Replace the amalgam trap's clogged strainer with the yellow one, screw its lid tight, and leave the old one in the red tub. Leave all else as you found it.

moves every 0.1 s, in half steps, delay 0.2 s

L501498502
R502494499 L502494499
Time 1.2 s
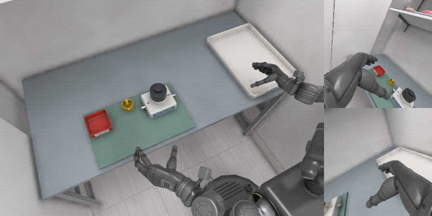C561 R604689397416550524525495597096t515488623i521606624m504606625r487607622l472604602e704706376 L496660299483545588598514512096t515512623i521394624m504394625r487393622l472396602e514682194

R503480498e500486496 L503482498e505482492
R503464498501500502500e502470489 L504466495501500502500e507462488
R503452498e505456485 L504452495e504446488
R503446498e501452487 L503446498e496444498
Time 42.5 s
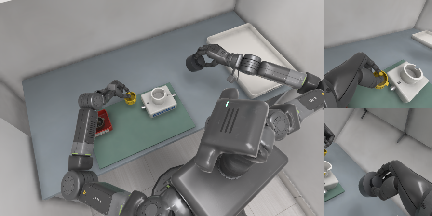C561 R544686415450579534435439545030t515525624i520571625m504570625r488566622l472568609e657668358 L462706384561577520531500405001t515466625i516444626m507456565r491459557l479459552e428690275

L575460502500428500500
L583472504500426500500m500499499r500499499
L589480505502424499500
L584494506500426496500
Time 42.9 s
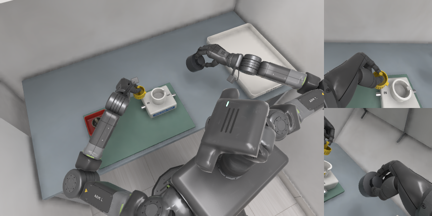C561 R544686415450579534435439545030t515525624i520571625m504570625r488566622l472568609e657668358 L475697385545577545571500430001t515466625i516444626m507455564r490458557l478459551e435693286

Rt502538484 L579502504499430491500e605510609
L559514503496446486500e586508576
L532522501495466484500
L509520499496484486500
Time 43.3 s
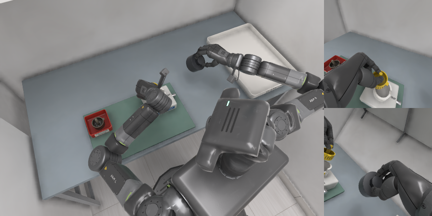C561 R545686415450579534435439545030t514525624i520571625m504570625r488566622l472568609e657668359 L491695387521575563596497471002t515466625i516444626m507454563r490457556l478459551e453696306

hold
L499500498
hold
R500498500
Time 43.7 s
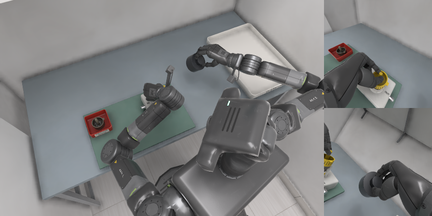C561 R544686415450579534434439545030t514525624i520571625m504570625r488566622l472568609e657668359 L493699387520575563598489482002t515466625i516444626m507454563r490457556l478459551e456698307

hold
hold
L497502499499498498500
L496508498497498495500
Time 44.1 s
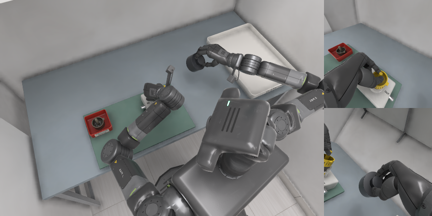C561 R545686415450579534435439545030t514525624i520571625m504570625r488566622l472568609e657668359 L494699387520575563598489482002t515466625i516444626m507454563r490457556l478459551e457698307

L497510499496498490500e496500498
L494510499497500492500e491496496
Rt505538484 L491506501e487490499
L490504499499500498500e487488499
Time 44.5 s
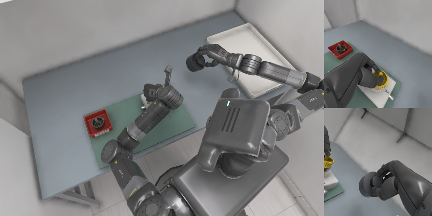C561 R545686415450579534435439545030t514525624i520571625m504570625r488566622l472568609e657668359 L493701387523575562597484483002t515466625i516444626m507454563r490457556l478459551e456698306

L490500499e486484500
L490500499e486484500
L494502499500500504500e488484503
L499504498502500506500e492484505
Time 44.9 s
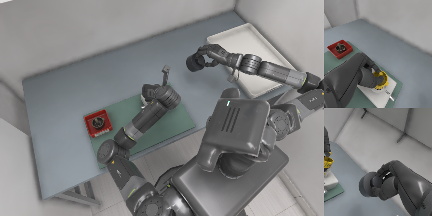C561 R545686415450579534435439545030t514525624i520571625m504570625r488566622l472568609e657668359 L492701387524575562597483483002t515466625i516444626m507454563r490457556l478459551e453695306

L503504498502500511500
L505504497501500513500
L507506496501500513500
L507508496503500512500
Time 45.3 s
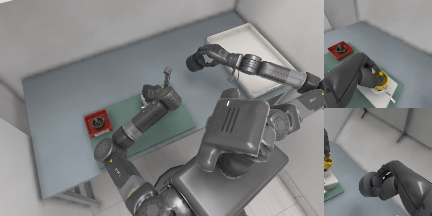C561 R545686415450579534435439545030t514525624i520571625m504570625r488566622l472568609e657668359 L492702387518576562598490483002t516466625i516444626m507454563r490457556l478459551e452693307

L508510497503500508500
L506510498502500506500
L502510499
L499510498
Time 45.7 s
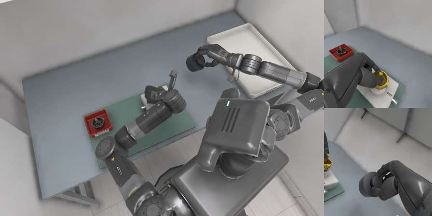C561 R545686415450579534435439545030t514525624i520571625m504570625r488566622l472568609e657668359 L494705387513576563598497483002t516466625i516444626m507454563r490457556l478459551e453693307

hold
L499502498
hold
hold
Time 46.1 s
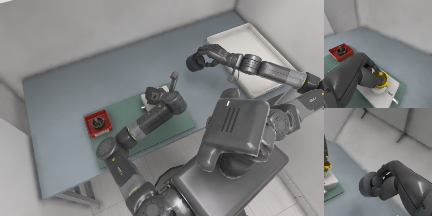C561 R545686415450579534435439545030t514525624i520571625m504570625r488566622l472568609e657668359 L494706387513576563599497483002t516466625i516444626m507454563r490457556l478459551e453694307

L499500498500502500500
L499504498500504500500
L498508497500504500500
L498510497
L497510499
L497510499
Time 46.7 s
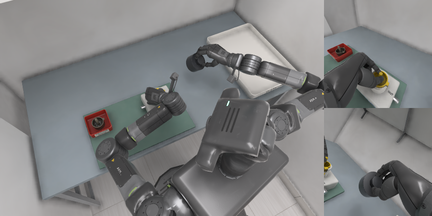C561 R545686415450579534435439545030t514525624i520571625m504570625r488566622l472568609e657668359 L494708387514576563598498481002t516466625i516444626m507454563r490457556l478459551e453695306

L499510498
Rt506538484i500475491 L499512498
L499510498
hold
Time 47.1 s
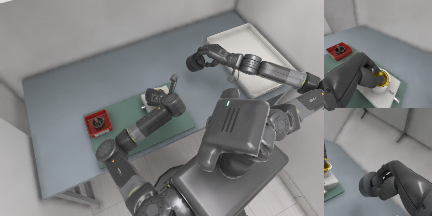C561 R545686415450579534435439545030t514525624i521571625m504570625r488566622l472568609e657668359 L494710387514576563598498481002t516466625i516444626m507454563r490457556l478459551e453696305

hold
L497500499i502513495
Lt500494498i501506498
L497498499t500501500i500499500
hold
R493498497499500498500 L499496498t500501500i500498500
R475494487495496492500 L497492495t500502500i500498500
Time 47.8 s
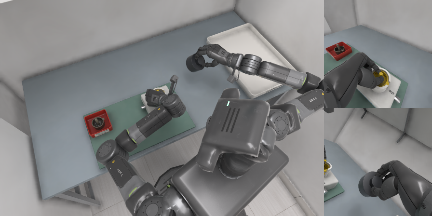C561 R545686415450579534435439545030t515525624i522571625m504570625r488566622l472568609e657668359 L494711387514576563598498481004t515468625i516443626m507454563r490457556l478459551e453697305

R452492476492490484500 L495486489t500503500i499497500e493490500
R423488461486486474500 L490474478t500508499i499491499m500500503r500502503l500502502e485486495
R401486452483482466500 L481464467t500501500i500497500m500502507r500502506l500502505e477486491
R387488446481480462500 L456460461t500504500i500494500m500503506r500502506l501502505e461486475
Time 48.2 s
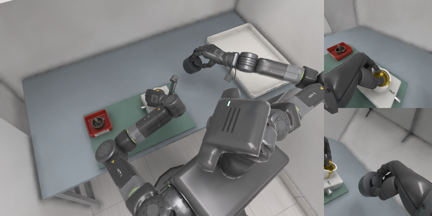C561 R537685410457586526426449544030t515525624i522571625m504570625r488566622l472568609e651660369 L493708385514576563598498481009t515471625i515439626m507454563r490458557l478459551e451695305

R382494442481478462500 L427464459499500503500t500507500i500491500m499501506r500500503l501500503
R381498440484478463500 L404464457t500514500i500486500m499499504r500500502l501500502
R385506438486478464500 L394470453500502504500t500517500i500483500m499499504r500500502l500500502e429480422
R391510441488478467500 L390474447t500518500i500482500m500500502e428478409
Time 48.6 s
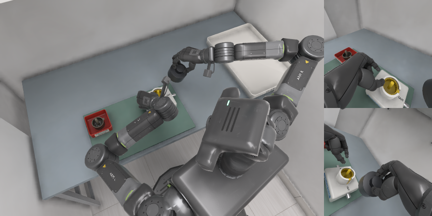C561 R515685399479597509410477537030t515525624i522571625m504570625r488566622l472568609e625638390 L480701377513577563598499481021t515479625i515429626m506456571r490459562l479461556e441692296

R403514448489480471500 L392480443t500511500m500501502r500500502l500500502e434478400
R432528465493486478500 L399486441r500500502e445482395
R459542481495494484500 L407490443m500500501r500500502e457482395
R481550493498498489500 L425494453l500500501e471486410
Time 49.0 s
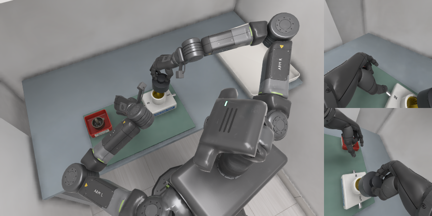C561 R496689389499600500403499526030t515525624i522571625m504570625r488566622l472568609e596626396 L458697366513577563598500480046t515495625i515411626m506457574r490460565l479461559e428688276

R490546499497500492500 L445494466e481486434
R497528502 L472496482
hold
hold
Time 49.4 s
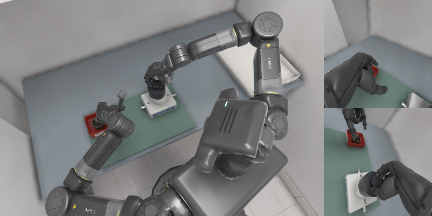C561 R493698388506600498403506525030t515525624i522571625m504570625r488566622l472568609e589628397 L446696359513577563598500480047t515496625i515411626m506456574r490460566l478461560e423685262

hold
hold
hold
hold
R503496498
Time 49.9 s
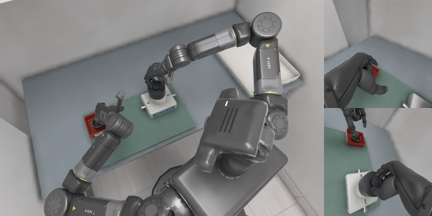C561 R493698388505600498403506525030t515525624i522571625m504570625r488566622l472568609e589628397 L446696359513577563598500480047t515496625i515411626m506456574r490460566l478461560e423685262

hold
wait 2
R500500500499500498500
R498504501498500494500
R497508502497498492500
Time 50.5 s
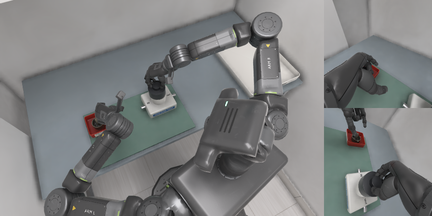C561 R493698388505600498403506525030t515525624i522571625m504570625r488566622l472568609e589628397 L446696359513577563598500480047t515496625i515411626m506456574r490460566l478461560e423685262

R500504500498498494500
R506500498
R510498496
R510500496
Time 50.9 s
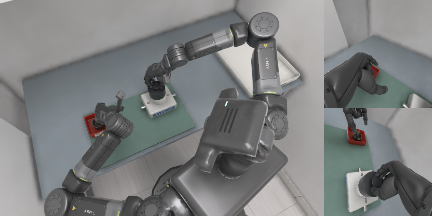C561 R493700389510599497404510524030t515525624i522571625m504570625r488566622l472568609e587628397 L446696359513577563598500480047t515496625i515411626m506456574r490460566l478461560e423685262

R510500496500502504500
R508502497502500506500
R510504496503500508500
R510504496504500510500e516502499
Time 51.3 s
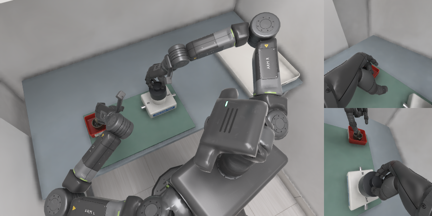C561 R494700388508600497404509525030t515525624i522571625m504570625r488566622l472568609e589629397 L446696359513577563598500480047t515496625i515411626m506456574r490460566l478461560e423685262

R508504497502500511500
R505502497501500509500
R503502498502500506500
R502502499
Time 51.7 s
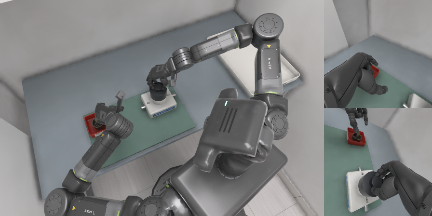C561 R495701388501600499403502525030t515525624i522571625m504570625r488566622l472568609e593630398 L446696359513577563598500480047t515496625i515411626m506456574r490460566l478461560e423685262

hold
hold
R502500499499530498500
R501500497499562498500
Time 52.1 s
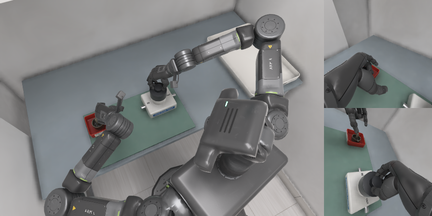C561 R495702388499600500403500525030t515525624i522571625m505570625r488566622l472568609e593630398 L446696359513577563598500480047t515496625i515411626m506456574r490460566l478461560e423685262

R501500497500594500500e446506504
R501500497500610500500
R501500497500622500500
R499500498502624499500
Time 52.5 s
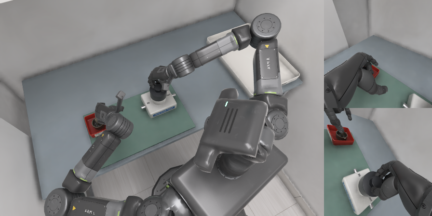C561 R495702388500600499425500566030t515525624i522571625m505570625r488566622l472568609e583630398 L446696359513577563598500480047t515496625i515411626m506456574r490460566l478461560e423685262

R499500498502626499500e376486470 L501498497
R499500498502628499500e384486463
R500500500502626499500
R502500499499626498500e411492457
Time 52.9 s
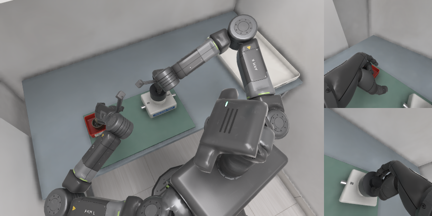C561 R495702388499600500501500600030t515525624i522570625m505570625r488566622l472568609e560628393 L446696359513577563598500480047t515496625i515411626m506456574r490460566l478461560e423685262

R502500499499626498500e424494458
R502498499500626500500
R502498499500624500500
R503498501498624501500
